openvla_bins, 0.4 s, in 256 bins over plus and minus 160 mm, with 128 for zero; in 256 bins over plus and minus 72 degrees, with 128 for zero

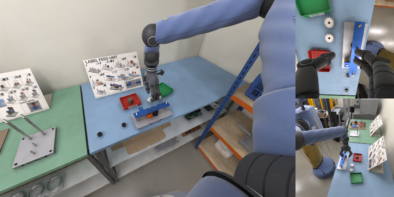R 21 -25 766, 1 72 69, 44 62 -65, 55, tips 0 -39 176, 15 38 178, -15 38 178. Base. Camera 673, 0 -72 -70

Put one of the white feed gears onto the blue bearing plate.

126 120 192 128 128 128 93 128 128 128 128 128 128 128 128 128 128 128 128
